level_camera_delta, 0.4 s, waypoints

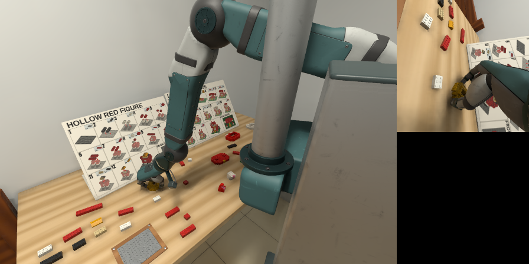R -189 518 543, 1 94 34, -100 -1 4, 29, tips 15 16 124, 15 75 125, 6 43 69. Base. Camera 533, -1 47 88, 100 3 0

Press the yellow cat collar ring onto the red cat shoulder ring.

R503475500500500499485t502514498i502486498m500501498
